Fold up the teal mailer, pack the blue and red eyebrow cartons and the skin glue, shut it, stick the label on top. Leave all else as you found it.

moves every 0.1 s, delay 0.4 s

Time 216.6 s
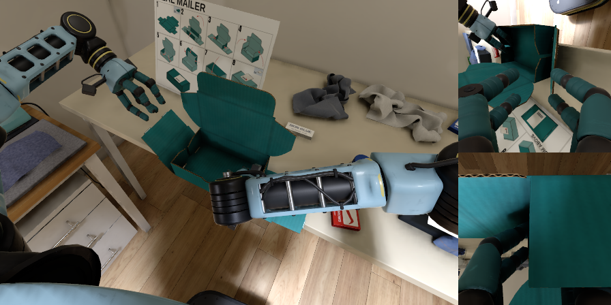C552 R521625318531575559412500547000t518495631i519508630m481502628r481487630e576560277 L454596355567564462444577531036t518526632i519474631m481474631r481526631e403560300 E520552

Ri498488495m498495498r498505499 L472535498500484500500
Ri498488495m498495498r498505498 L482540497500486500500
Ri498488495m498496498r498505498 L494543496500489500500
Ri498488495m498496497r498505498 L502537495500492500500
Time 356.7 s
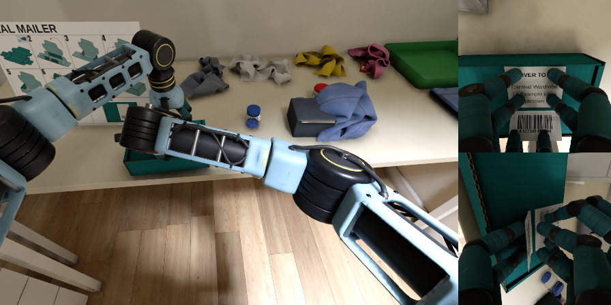C550 R464609348493576564491435576000t518488627i519503625m481504625r481489628e541573291 L464612365500600504599499512031t519523632i519476631m481479631r481524631e423561297 E502550

R500498497t500496501i500506502m500506502r500498500 Lt500505501m500493502r500500501
R501499495t500496501i500507502m500507502r500497500 Lt500504501i500500501
R501499493t500497501i500506502m500506502r500498500 Lt500503501r500499501
R501499492t500498501m500505502r500498501 Lt500502500i500501500r500499500
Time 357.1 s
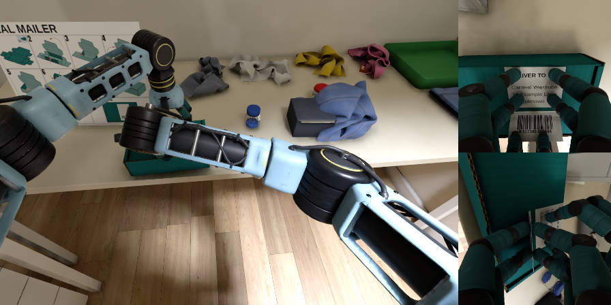C550 R464609348492576564491435576001t518488629i519505627m481505627r481490629e541573291 L463612365500600504599499512032t519524632i519476631m481478631r481524632e423561298 E502550

Ri500503501r500499500 Lt500501500i500502500m500495501r500498500
R500499501t500499500 L500500500500500500500t500501500
Lt500499500i500503500r500497499
Li500504500m500496501
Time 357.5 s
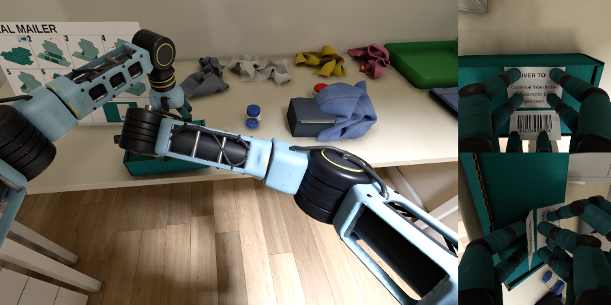C550 R464609346492576564491435576013t518483631i519512630m481512630r481484631e542574291 L464612365500600504599499512032t519525632i519476632m481477632r481524632e424561298 E502550

L500500499t500497500m500498501
Rt500501500r500501500 Lt500497500i500501500m500499501
Rt500501500 Lt500498499
R501499499t500497500i500506501m500506501r500495501 L501501499t500499499m500500501
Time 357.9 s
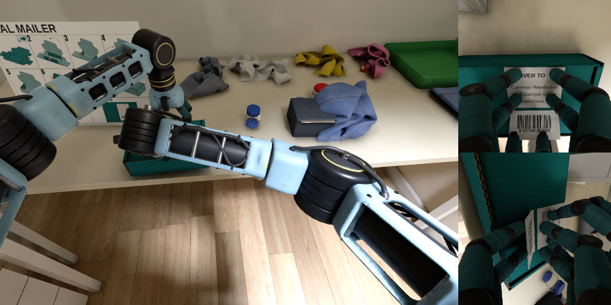C550 R464609346492576564491436576015t518483631i519514630m481514630r481484631e541574291 L463612365500600504599499512030t519524632i519478632m481476632r481522631e424561297 E502550

Rr500493501 L501503499m500501500
R501498500t500494500i500509501m500508500r500489501 L501505499
Rm500506500r500491500 L500507499m500502499
R500498501r500493500 L501508499
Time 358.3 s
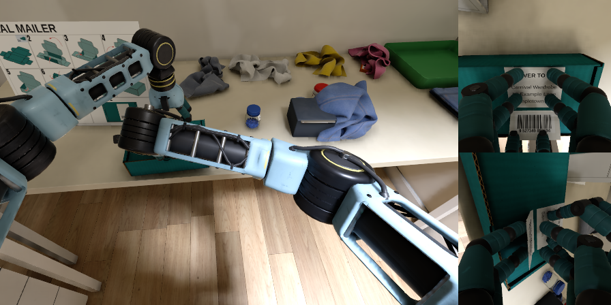C550 R464609346492576564491436576016t518483631i519515630m481515631r481484630e541574290 L464612365500600504599499512026t519521631i519479632m481476632r481521631e424561297 E502550

R500498501 L501508499i500499500m500502500
R500498501 Lm500502500
R500498501r500500499 Lm500503500
R500498501r500501499 Li500498500m500504500
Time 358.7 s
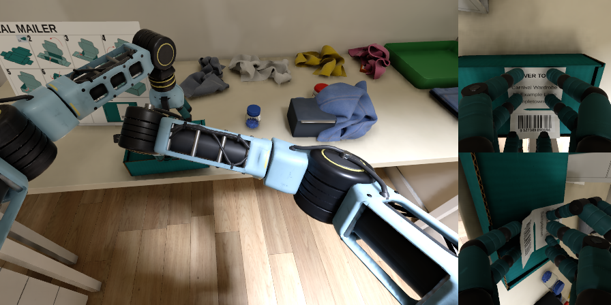C550 R464608347492576564491435576030t518477631i519523631m481523631r481474631e541574291 L463613365500600504599500512025t519521631i519480631m481477631r481521631e424561298 E502550

Rr500503500
Rr500503500 Lm500505500
Rr500503500
Lt500500501m500506501r500500501
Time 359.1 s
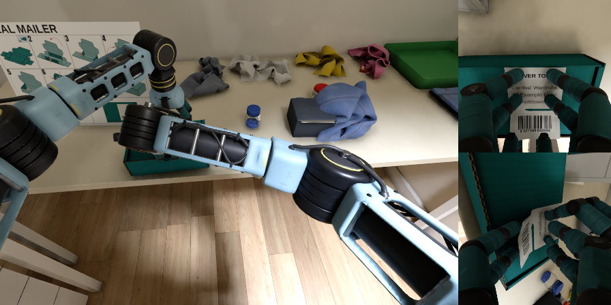C550 R464608348492576564491435576031t518477631i519523631m481523631r481473631e541573291 L463613365499600504599500512025t519521631i519480631m481476631r481521631e424561298 E502550

hold
hold
Li500500501m500507500
Li500501500
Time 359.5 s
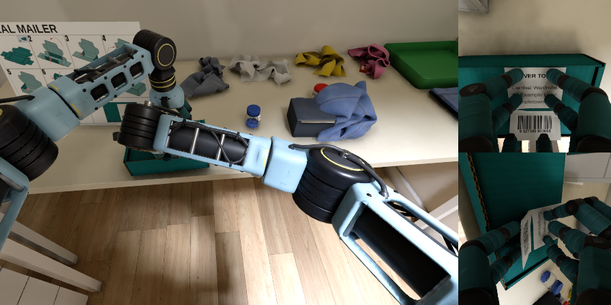C550 R464608348492576564491435576031t518477631i519523631m481523631r481476631e541573291 L463613365500600504599500512026t519521631i519479631m481476631r481521631e424561298 E502550

Li500501500m500508499
R502500501
Lm500509499
R502500501 Lr500501500
Lt499500500m500509499
hold
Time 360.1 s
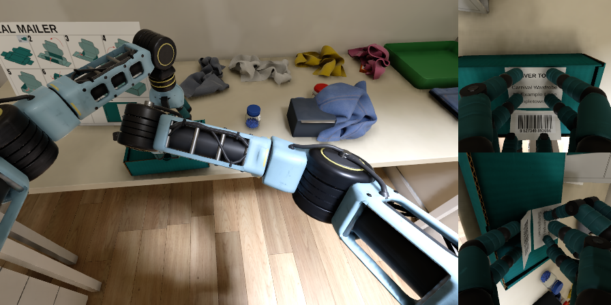C550 R464608348492576564491435576031t518477631i519523631m481523631r481476631e541573291 L463612365500600504599500512026t519521631i519479631m481477632r481521631e424561298 E502550

Lm500509499
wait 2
R501500498 Lt500500499m500509499
R502500495
R502500493
R502500493 Lm500509498r500500499
R502500495
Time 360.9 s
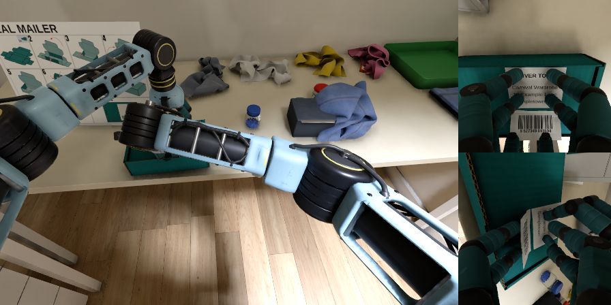C550 R464608348492576564491435576031t518477631i519523631m481523631r481476631e541573291 L463612365500600504599500512026t518521631i519479631m481479631r481521631e424561298 E502550

R502500497 Lt500500501r500499500
hold
Lm500496501
Lt501501501i500502501m500493501
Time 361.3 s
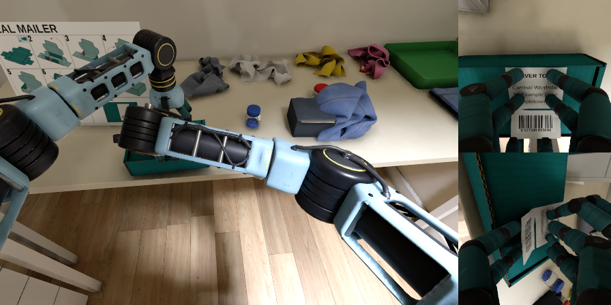C550 R464608346492576564491435576031t518477631i519523631m481523631r481476631e542574291 L463613365499600504599500512026t518521630i519478631m481483630r481521630e425561298 E502550

Lt501502501m500493501r500501501
Lm500494501
Li500503501m500495501r500501501
R506492491
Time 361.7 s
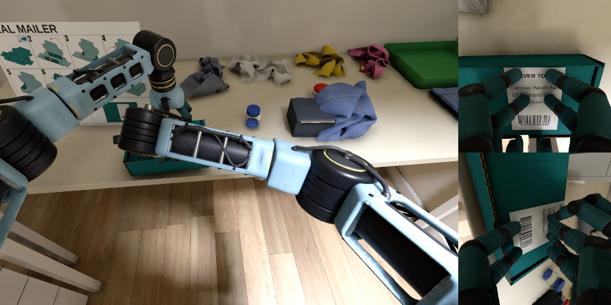C550 R464608345492576564491435576031t518477631i519523631m481523631r481476631e542574291 L464613365500600505599500512026t518520631i519477631m481484630r481520630e424561298 E502550

R515478478 Lm500496501
R530469470 L501503500t500502500r500501501
R545468471 L501496499499499500500
R556473478e550499507 L502493491i500503500m500497501r500501501
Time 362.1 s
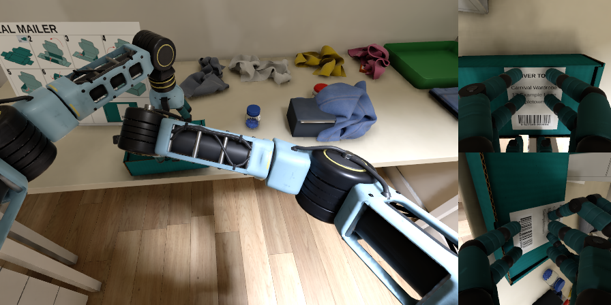C550 R465607345492576564491435576031t518477631i519523631m481523631r481476631e543574292 L463613365500600505599500512026t519520631i519478631m481480631r481521631e424561298 E502550

R563478484e555499504 L504492478500499500500t500499500m500500501
R567482489e559498500 L505494466500499500500i500500499m500501500
R569486493 L505500461i500499500m500502500r500499500
R570489497 L504507468i500498500r500499499
